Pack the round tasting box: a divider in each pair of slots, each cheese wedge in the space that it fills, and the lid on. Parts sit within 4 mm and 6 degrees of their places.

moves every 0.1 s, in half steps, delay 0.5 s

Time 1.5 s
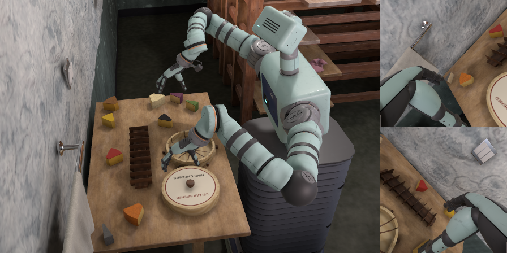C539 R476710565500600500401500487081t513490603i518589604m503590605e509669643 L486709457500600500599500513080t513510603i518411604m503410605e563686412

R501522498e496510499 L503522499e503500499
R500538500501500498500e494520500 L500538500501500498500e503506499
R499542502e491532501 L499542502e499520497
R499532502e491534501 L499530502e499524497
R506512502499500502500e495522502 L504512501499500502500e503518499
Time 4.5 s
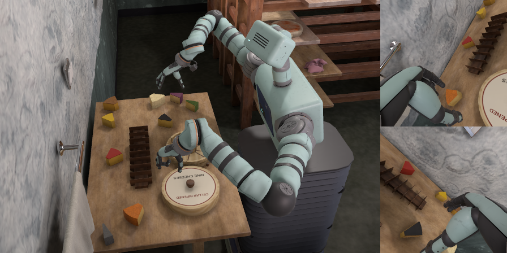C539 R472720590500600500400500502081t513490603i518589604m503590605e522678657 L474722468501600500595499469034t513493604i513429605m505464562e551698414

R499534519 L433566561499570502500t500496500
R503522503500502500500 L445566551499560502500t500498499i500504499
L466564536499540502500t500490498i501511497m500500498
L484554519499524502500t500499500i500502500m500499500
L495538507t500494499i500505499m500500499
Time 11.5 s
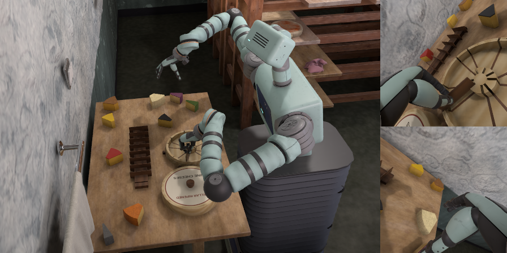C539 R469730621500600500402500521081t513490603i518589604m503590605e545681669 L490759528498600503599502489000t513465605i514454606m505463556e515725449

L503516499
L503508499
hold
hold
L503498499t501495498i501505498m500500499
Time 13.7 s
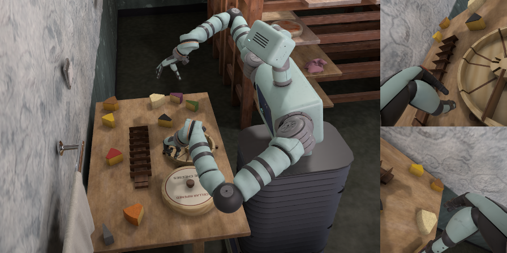C539 R469730621500600500402500521081t513490603i518589604m503590605e545681669 L472757520499600502582502442007t512475605i513447605m505463559e522726439

L473520487499528504500
L494534493497510503500
L504534495
L505524498
L503512499
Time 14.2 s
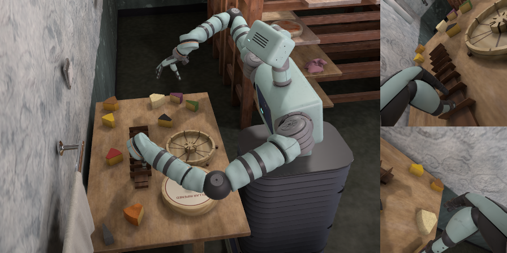C539 R468730621500600500402500521081t513490603i518589604m503590605e545681669 L446757509501600501525501403007t512475605i513447605m506463562e513723452

hold
hold
hold
Lt500496500i500503500
Lt500494500i501506500
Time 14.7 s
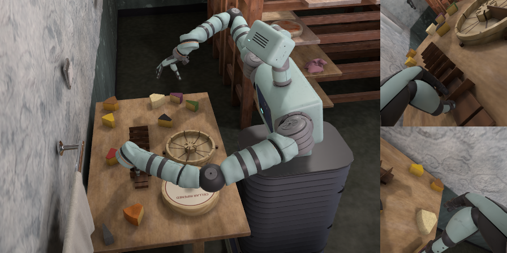C539 R469730621500600500402500521081t513490603i518589604m503590605e545681669 L442765507500600500513500401007t512475605i513447605m506463562e510725459

Lt500494500
Lt500494500i501506500
Lt500494500i500506500
Lt500494499i500506499
L503494499t501495498i501505498m500500499
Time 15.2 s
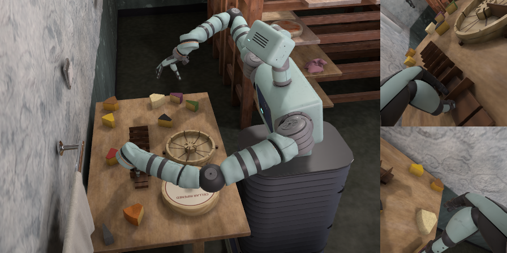C539 R469730621500600500402500521081t513490603i518589604m503590605e545681669 L442765507500600500513500401005t512473605i513448606m506463562e510725459

L504482500t501493497i501507497m500500497
L511466504500496500500
L530448516500484500500t500492498i501507498m500500497
L554440532500472500500m500500497
L577458545502460501500
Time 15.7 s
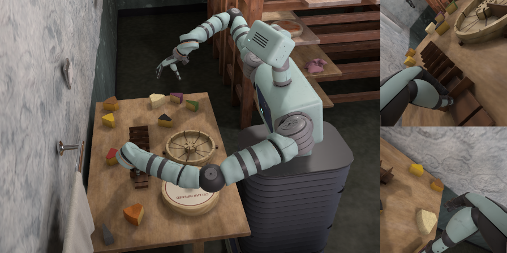C539 R469730621500600500402500521081t513490603i518589604m503590605e545681669 L442765507500600500513500401000t512467605i514455606m506463562e510725459

L594480557502452501500
L600492561503450499500i501508497m500500498
L598498563503450499500e511498483
L593498558503452499500e499500502
L581498551503458499500
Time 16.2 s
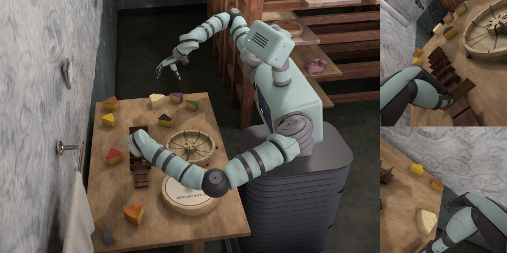C539 R469730621500600500402500521081t513490603i518589604m503590605e545681669 L450755512500600499529499404000t512466605i514455606m506463558e513722451

L555502535503470499500
L530504516503484499500
L513502505
hold
hold
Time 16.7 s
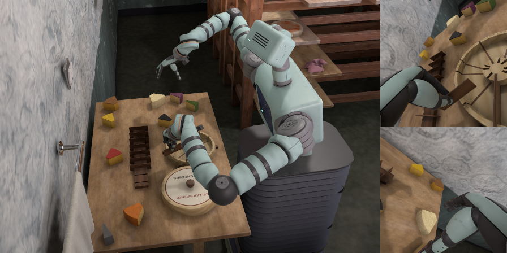C539 R469730621500600500402500521081t513490603i518589604m503590605e545681669 L476753528499600500569501427000t512466605i514455606m506463556e518721442

hold
L503502499502496501500
L503506497503492503500
L503508497t502493498m500500499
L501508498
L500506500500498500500
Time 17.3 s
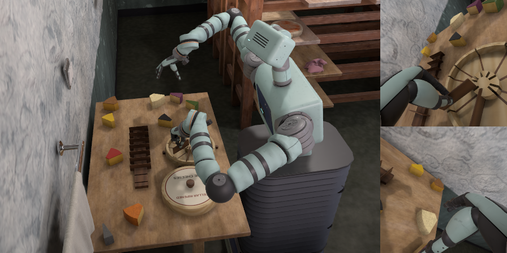C539 R469730621500600500402500521081t513490603i518589604m503590605e545681669 L481755532499600501576501435000t512466605i514455606m506463556e516721445

L500506500
L502504501
L503502499
L503502497503500503500
L503502497505500504500
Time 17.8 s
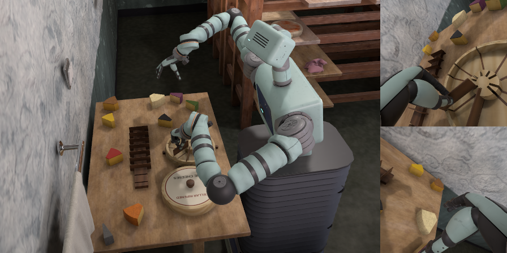C539 R469730621500600500402500521081t513490603i518589604m503590605e545681669 L481757532498600502578503438000t512466605i514455606m506463555e517723444

hold
L503498499
hold
hold
L503506497500502504500
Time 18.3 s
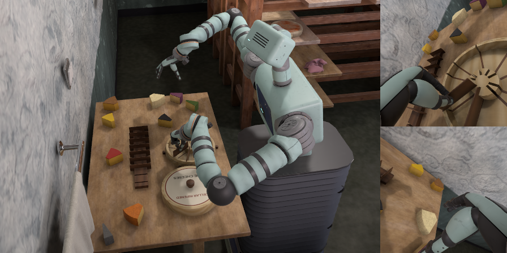C539 R469730621500600500402500521081t513490603i518589604m503590605e545681669 L481759532497600503579504439000t512466605i514455606m506463555e517725444

L503514497502502505500
L503516497503500503500
L503516497
hold
L503500499
hold
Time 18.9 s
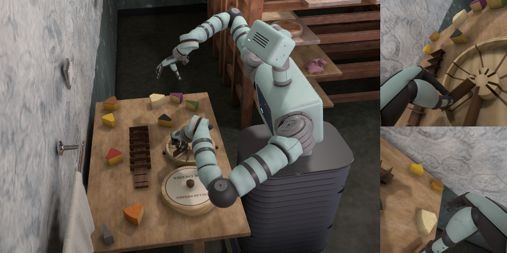C539 R469730621500600500402500521081t513490603i518589604m503590605e545681669 L481760532495600504578507438000t512466605i514455606m506463555e519727444

hold
L503498499t501496499i501503499
Lt501500500i500501500
L501498498t500501500i500499500
Lt500502500i500499500
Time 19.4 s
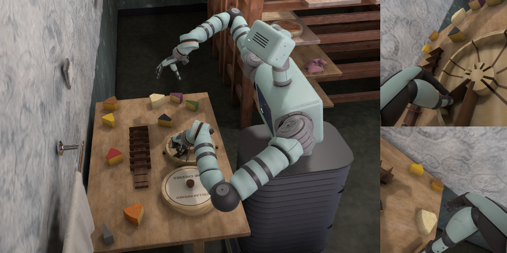C539 R469730621500600500402500521081t513490603i518589604m503590605e545681669 L481763532494600506578508438000t512466605i514455606m506463555e520730443

L503496499t500502500i500498500
L503492499t500503500i500497500
L498476499499502502500t500507499i499493499m500500502
L487464501497508503500i499494499
L460468503492522503500i499496500m500500506
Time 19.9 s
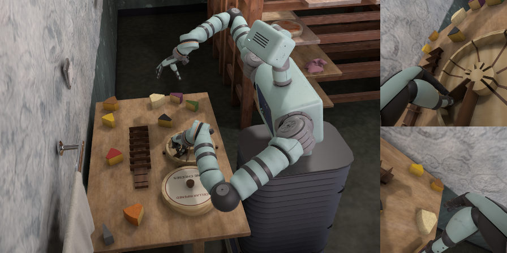C539 R469730621500600500402500521081t513490603i518589604m503590605e545681669 L481764532494600506578508438000t513468605i514454606m506463555e520730443

L432480508486536507500t500502500
L409490511482546512500m500500504
L394496512483554517500
L390496510484558519500m499500502
L395496510486556520500
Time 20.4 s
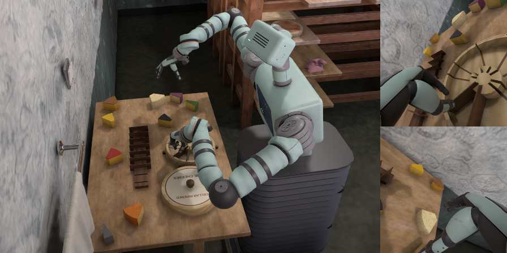C539 R469730621500600500402500521081t513490603i518589604m503590605e545681669 L478759532492600504575508434006t512474604i513448605m506463556e519727444

L415498507491546518500
L438504504494534515500
L467520502496520511500
L489534500
L501534498
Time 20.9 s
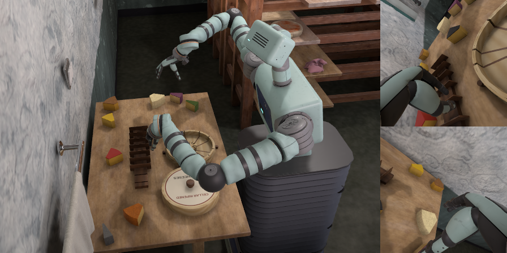C539 R469730621500600500402500521081t513490603i518589604m503590605e545681669 L450757535479598495535502406007t512475605i513447606m505463562e511721455

L503526497
L503514497
L503502499
hold
hold
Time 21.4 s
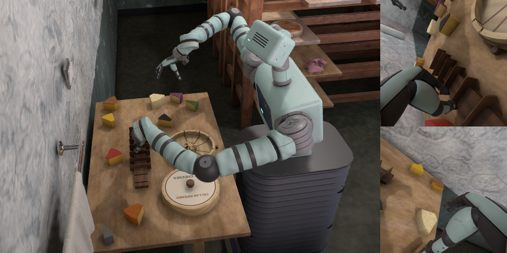C539 R469730621500600500402500521081t513490603i518589604m503590605e545681669 L438763537470595496513500401007t512475605i513447606m505463562e507723468

Lt500497500i500504500
Lt500494500i501506500
Li501506500
Lt500495500i501507500
Lt500495500i500506499
Lt500495500i500505499
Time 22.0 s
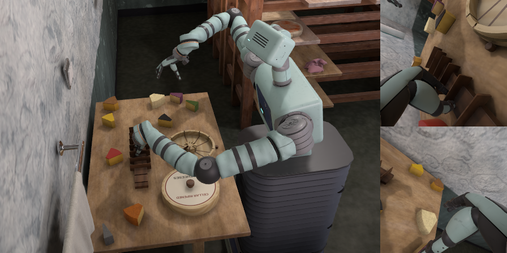C539 R469730621500600500402500521081t513490603i518589604m503590605e545681669 L438766537469595496513500401007t512475605i513447606m505463562e508726468

L504494500t500498499
L506482500500502500500t501495498i501506498m500500499
L513466501t501494497i502508497m501500497
L541448505502506501500t501493498
L575440512504512500500i501507498m500500497
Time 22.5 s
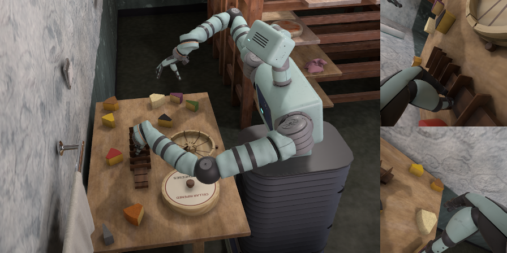C539 R469730621500600500402500521081t513490603i518589604m503590605e545681669 L438766537469595496513500401000t512468605i514455606m505463563e508726468

L607456519504516500500m500500497
L626478524504520500500
L623494525503520499500
L608502521503516497500m500500498
L572506514503512497500
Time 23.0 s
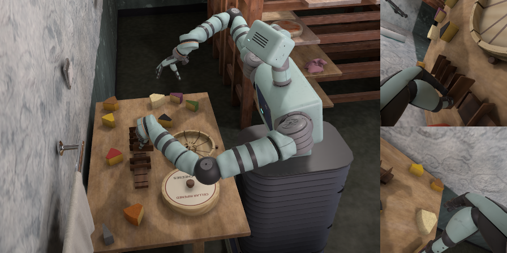C539 R468730621500600500402500521081t513490603i518589604m503590605e545681669 L444757538469595498510501400000t513468604i515456605m506463560e508723465

L536508506
L514504501
L504500500501502498500
hold
hold
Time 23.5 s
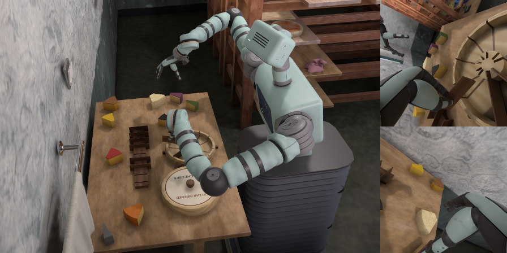C539 R469730621500600500402500521081t513490603i518589604m503590605e545681669 L474754544469595506494504400000t512468605i514457606m505463557e512724453

L504500501501498496500
L502504505503496493500
L500504504502498494500
L503504503
L504506501
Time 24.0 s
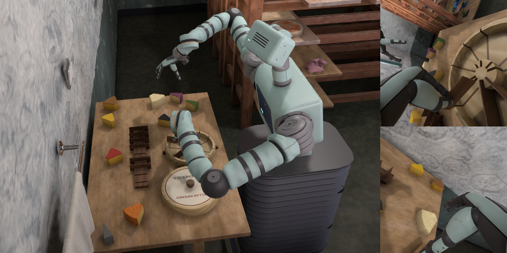C539 R469730621500600500402500521081t513490603i518589604m503590605e545681669 L476755545470595507492505400000t512468605i514457606m505463556e513725453

L504506501
L503504499
L501502496
L501502496503500499500
L501502496504500500500
